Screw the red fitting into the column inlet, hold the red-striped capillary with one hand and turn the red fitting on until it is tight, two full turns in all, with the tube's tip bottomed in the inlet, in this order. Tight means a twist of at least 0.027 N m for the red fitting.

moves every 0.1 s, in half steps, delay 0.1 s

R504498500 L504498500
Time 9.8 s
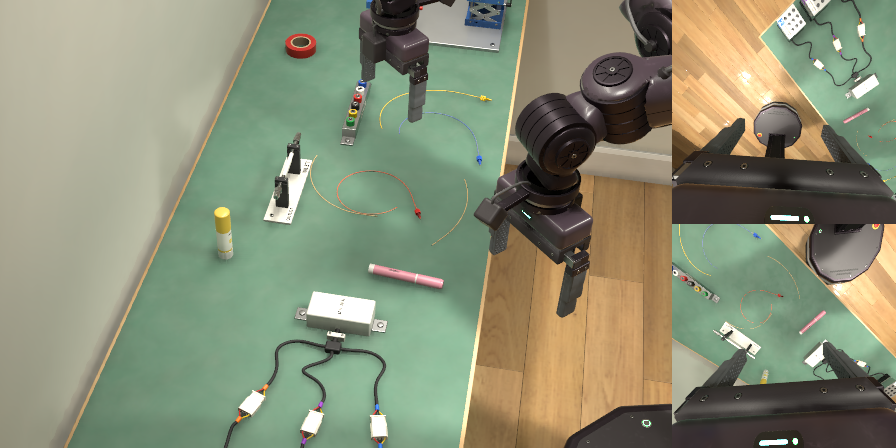C543 R521753589500600500555500417110e582677630 L557735477500600500445500583110e643653478

R504502500 L504502500
R504512500e496512496 L504512500e494518501
R504526500e498528496 L504528500e494534501
R504538500e496540496 L504538500e494544501
R502546500e496544498 L502546498e492546501
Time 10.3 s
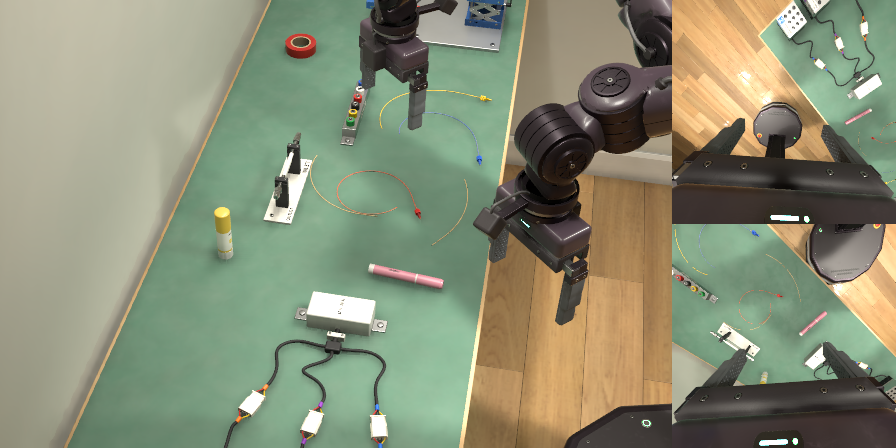C543 R521757589501600500555500417110e582680630 L557739477500600500445500584110e643656478

R504548500e494544499 L502550500e492546499
R504542500e496542498 L504544500e494544501
R504538500e498540496 L504538500e496544500
R504538500e498540496 L504538500e496544500
R504536500e496538496 L504538500e494544501
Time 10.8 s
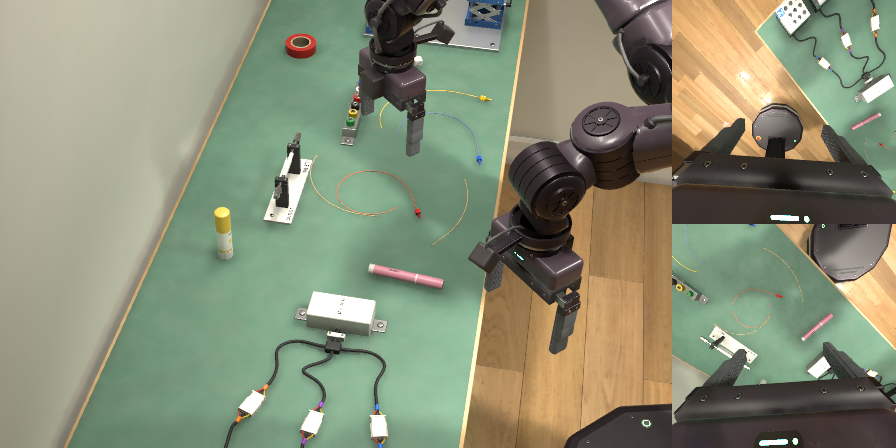C543 R521770589501600500555500417110e582692631 L557752477500600500445500584110e643668478

R502536500e496538496 L504538498e494542501
R502536500e496538496 L502536500e494542501
R504538500e498538496 L504538500e494542503
R504536500e498538496 L504536500e496542502
R504536500e498538496 L504536500e494544501
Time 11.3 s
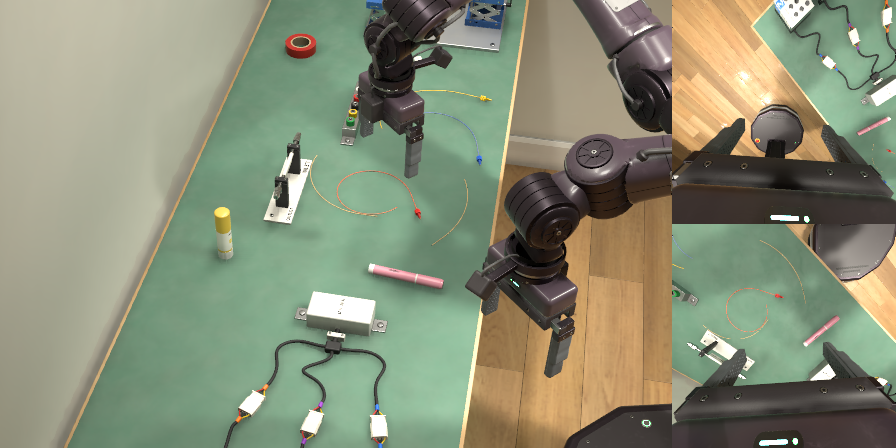C543 R521781589501600500555500417110e582703631 L557763477500600500445500583110e643679478

R504534500e498538496 L502534500e496544500
R504526500e499534494 L502526498e498542504
R502512500 L504512498e498526504
hold
hold
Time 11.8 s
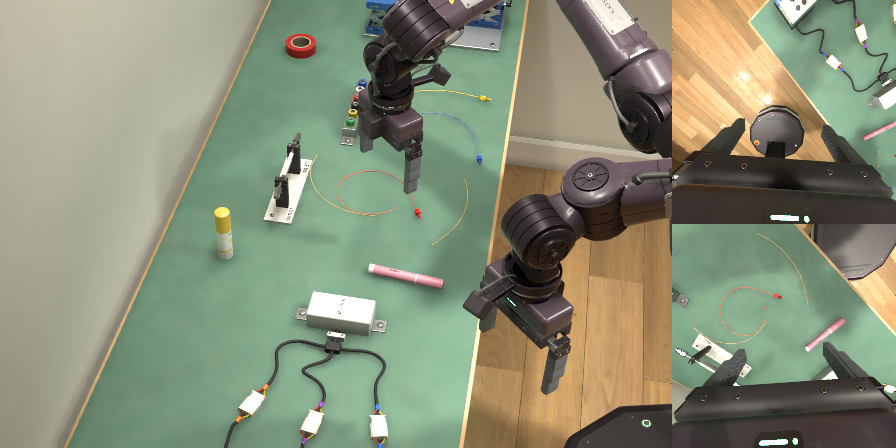C543 R521788589501600500555500416110e582712630 L557769477500600500445500583110e643689478

hold
hold
R504500500500498500494 L502504502500498500500
R506502501500494500500 L501514510502490500500
R509504505500488500486e506490497 L502526518506482501496
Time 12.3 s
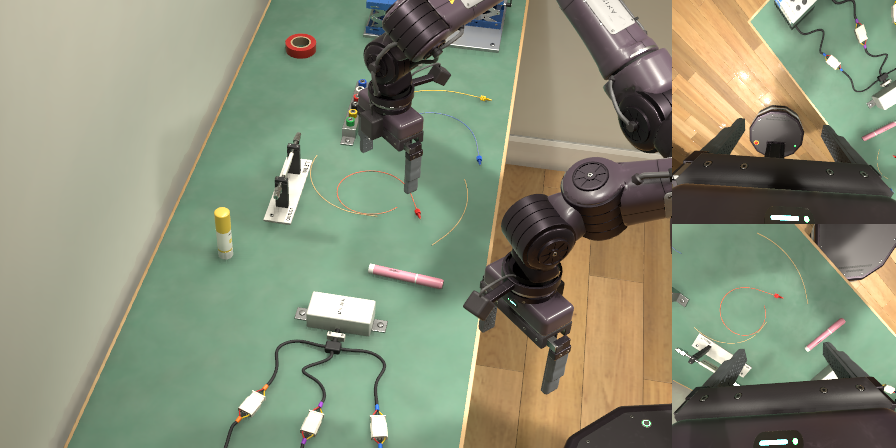C543 R521788589501600500556500417109e582712630 L557770478500600500444500583110e643688478

R509508507500484502500e512482495 L500538526508474501500
R511508505500482502490e513478493 L497546532510466501494
R513510507500480500500e513478491 L497548534512464501500
R513510509500478500490e515476489 L497542534512464501500
R513512509500476500500e515476489 L499524536512464499500
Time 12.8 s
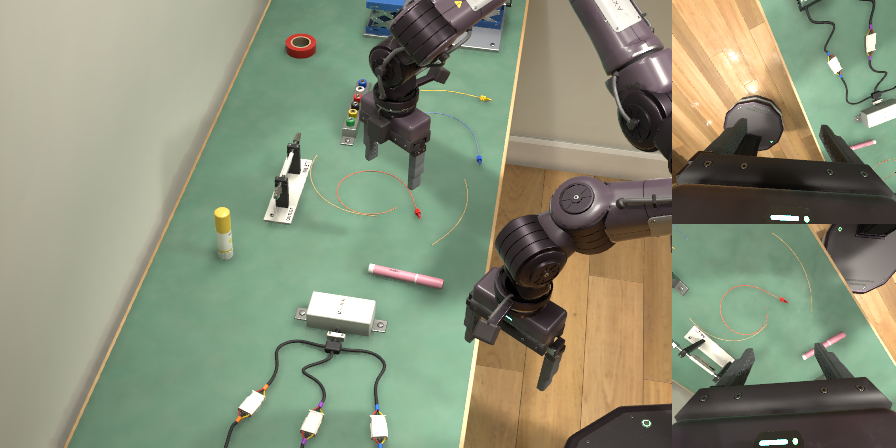C543 R523791591500600500569500428079e586708630 L556782486499600509423493563104e639692471

R513512509500476500490e513478489 L503506538512464499496
R513510511500476500500e510488495 L504496540512464499500
R513510511500478502490e506498501 L504494540514466497500
R513512509500478502500 L504496540514466497500
R513512509500476500491 L506496540514466495496
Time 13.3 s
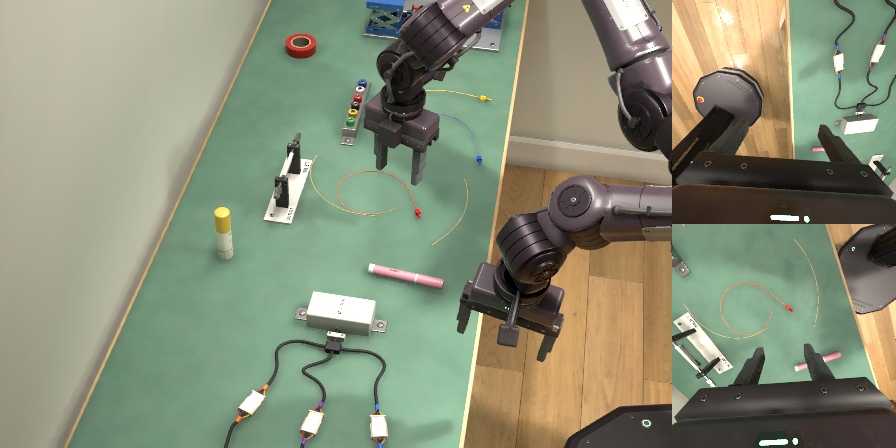C543 R526794594500600500583500445056e590703628 L556783497496598520406490532100e637696464

R513512509500476500500 L508496541514466495500
R513512509500476500492 L508496541514466495500
R513512509500476500500 L508494539515466493500
R513512509500476500493 L508494539515466493497
R513512509500478500500 L508496539515466493500
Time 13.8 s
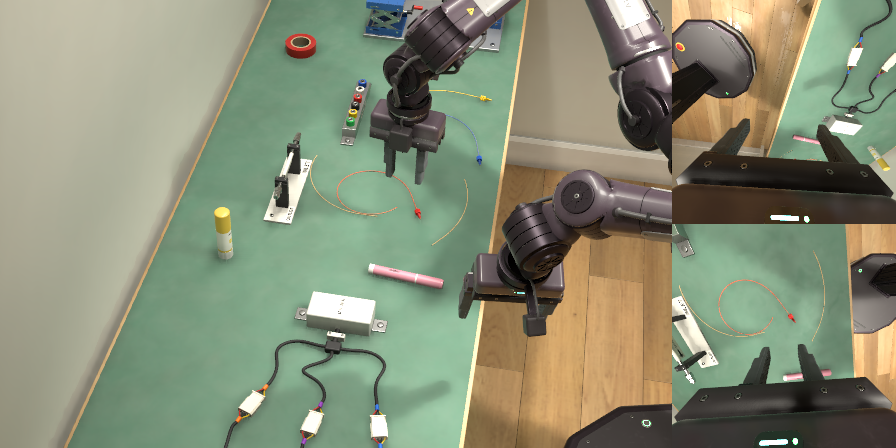C543 R529798596500600500594500466033e592704630 L557782508494595531400494498093e636700458

R513510509500478502494 L508496541515468491500
R513510509500476502500 L508496539515468491500
R513512509500476500497 L510496539515468491496
R513512509500478500500 L512496539515468489500
R513512509500476500500 L510496539515468489500
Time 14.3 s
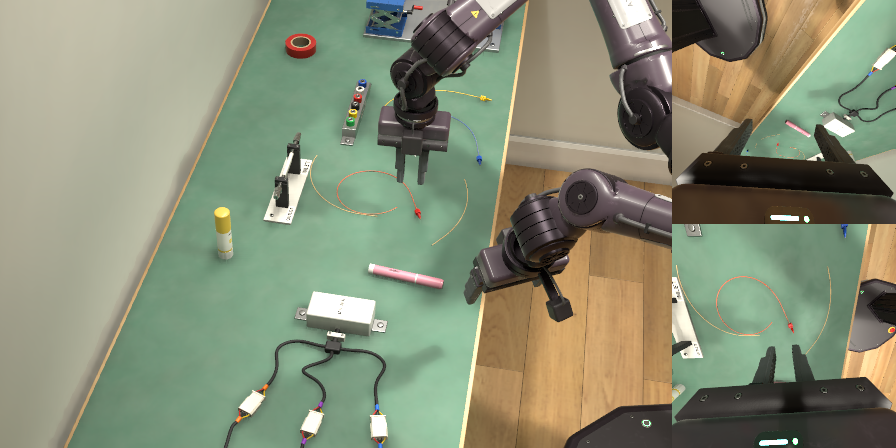C543 R532802599500600500599500487023e595704631 L558781519491590542406505467089e634706452

R513512509500476500500 L509496537517468488500
R513512509500478500500 L509496537517468488497
R513514509500478502500e502494496 L509496535517468488500
R513518509500478502500 L511498535517470486500
R511520507500480500500 L509496533517470484500
